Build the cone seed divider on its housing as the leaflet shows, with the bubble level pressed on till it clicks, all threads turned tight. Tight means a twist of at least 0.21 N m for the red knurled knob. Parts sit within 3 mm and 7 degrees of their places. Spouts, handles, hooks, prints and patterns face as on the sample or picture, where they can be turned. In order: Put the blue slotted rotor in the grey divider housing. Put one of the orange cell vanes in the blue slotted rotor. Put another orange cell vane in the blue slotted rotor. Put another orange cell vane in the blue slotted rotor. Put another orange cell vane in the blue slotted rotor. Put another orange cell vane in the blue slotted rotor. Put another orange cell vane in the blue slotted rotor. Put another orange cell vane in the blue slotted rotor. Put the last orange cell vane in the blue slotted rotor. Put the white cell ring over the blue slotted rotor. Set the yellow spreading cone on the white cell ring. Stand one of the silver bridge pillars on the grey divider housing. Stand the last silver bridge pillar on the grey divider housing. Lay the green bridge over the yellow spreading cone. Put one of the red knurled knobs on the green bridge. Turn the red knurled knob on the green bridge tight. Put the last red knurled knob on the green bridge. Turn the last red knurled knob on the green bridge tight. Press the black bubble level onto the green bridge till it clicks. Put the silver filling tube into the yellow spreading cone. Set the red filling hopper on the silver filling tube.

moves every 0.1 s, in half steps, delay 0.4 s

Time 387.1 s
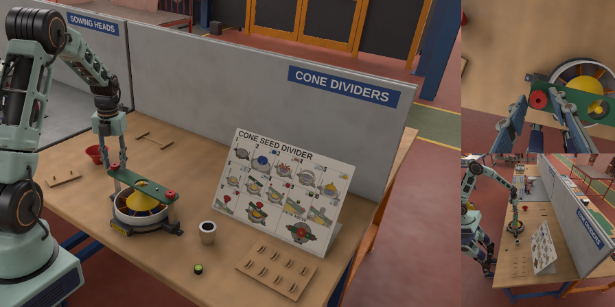C532 R410677522500600500600500502044e403553454

R500500500500392500500
R500500500498390501500
R500500500498390501500
R500500500501388502500
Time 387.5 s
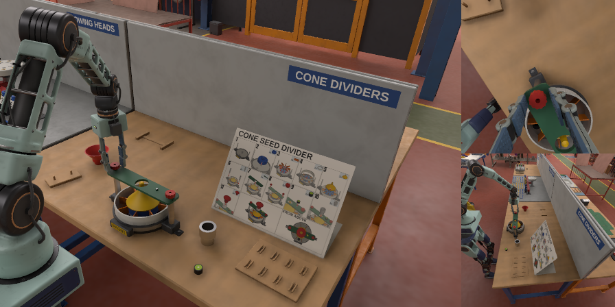C532 R410677522500600500557500582044e411553453

R500500500501388502500
R499502498500390500500
R500502500500390500500
R500500500501392502500
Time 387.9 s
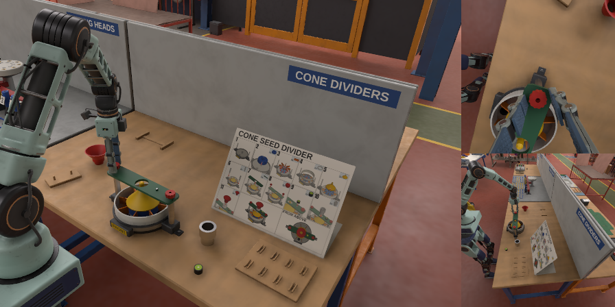C532 R410677522500600499489501599044e416555452

R500500500501396502500
R500500500500414500500
R498500501500442500500
R500500500500468500500
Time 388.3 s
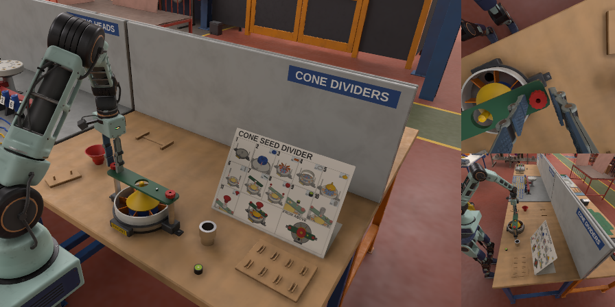C532 R410678522500600500419500559044e424557451

R500500500
R500500500
hold
R500500500500500500500
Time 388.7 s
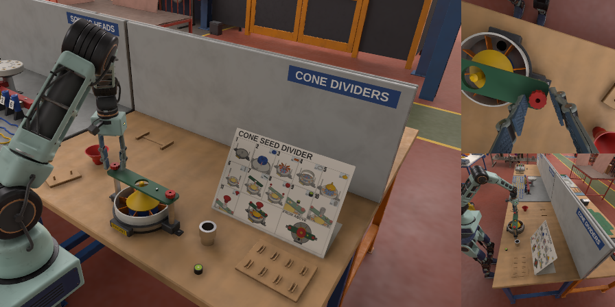C532 R410677522500600500400500500044e430559451

R500502500500492500500
R500502500500486500476
R500502500500490500500
hold
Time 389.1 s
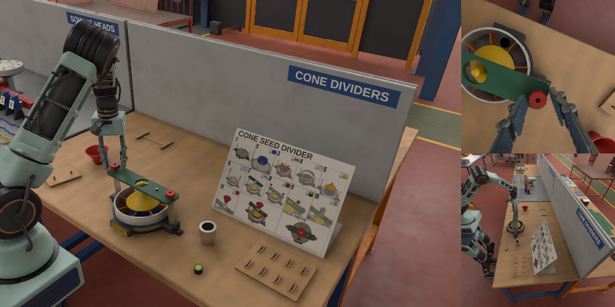C532 R410677522500600500400500495044e430560451

hold
hold
hold
R500500500500502500500
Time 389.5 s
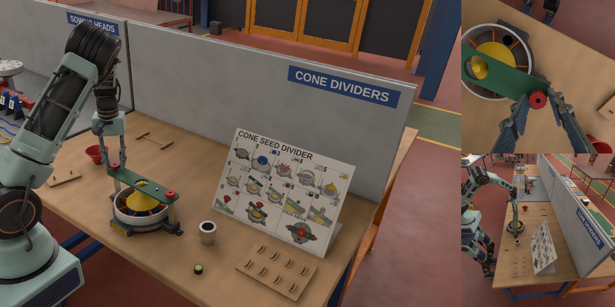C532 R410678522500600500401500488031e431560451

R500500500500520500500
R500500500500544500500
R500500500500570500500
R500500500500590500500
R500500500500600500500
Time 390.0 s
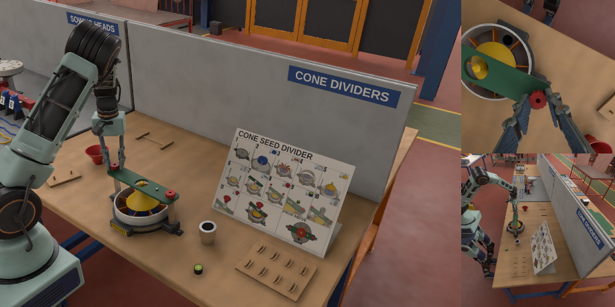C532 R410678522500600500400500491030e431560451

R500500500500602500500
R500500500500604500500
R498500501500604500500
R498500501499606498500
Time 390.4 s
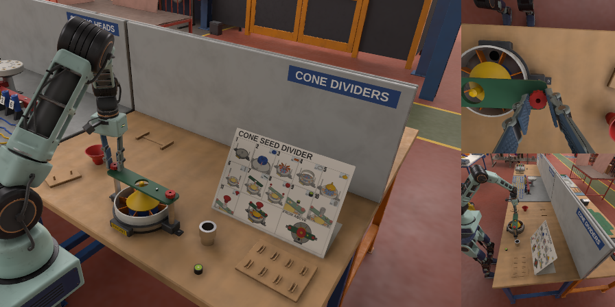C532 R410678522500600500407500537030e427558451

R498498501499604498500
R500498500500602500500
R500498500500606500500
R500498500500606500500
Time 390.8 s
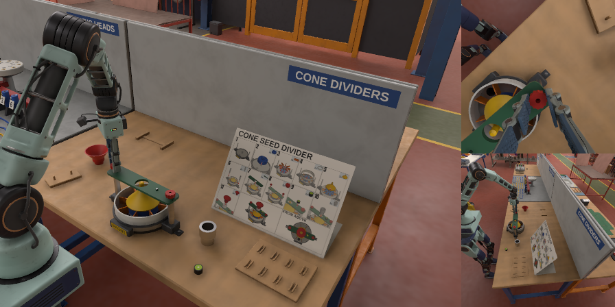C532 R410678522500600500459500591030e420555452

R498498501500604500500
R498498501499606498500
R500498500500606500500
R500498500500604500500
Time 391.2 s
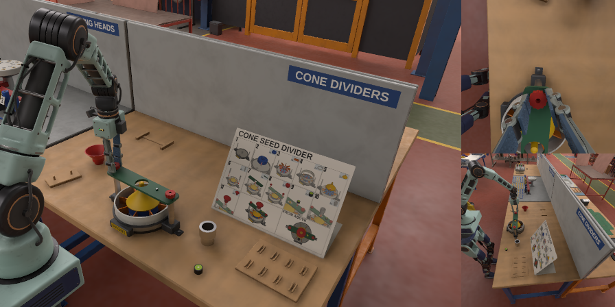C532 R410678522500600500544500590030e411554453

R500498500499604498500
R500498500500604500500
R500498500500604500500
R500498500499604498500
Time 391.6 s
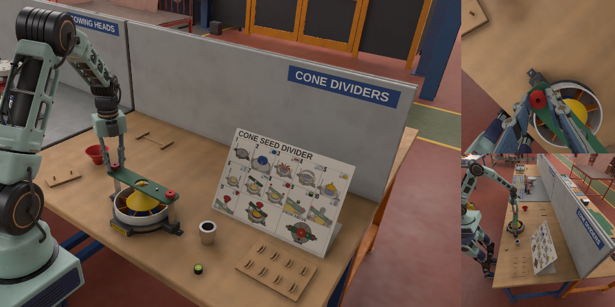C532 R410678522500600500595500532030e405553453

R500498500499604498500
R500498500500602500500
R500498500500602500500
R500498500499604498500
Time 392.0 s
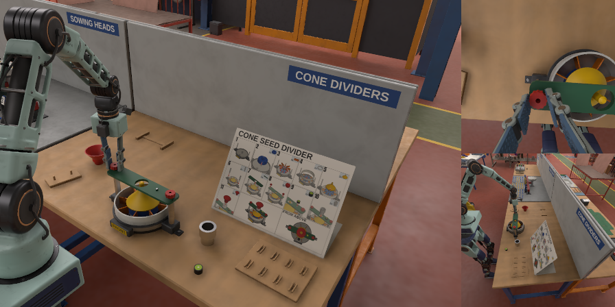C532 R410678522500600500594500465030e400553454

R500498500499604498500
R500498500499606498500
R500498500499604498500
R500498500500602500500
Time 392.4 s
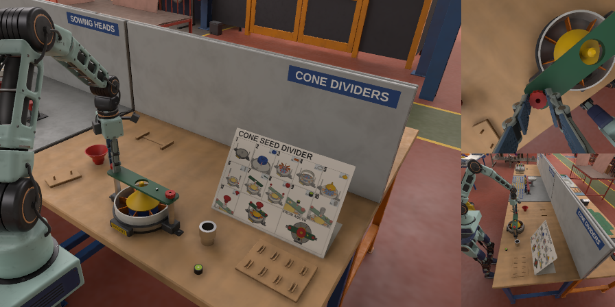C532 R410678522499600500534500406030e393553455

R500496500500598500500
R500496500497580499500
R500496500497556499514
R500496500500532500500
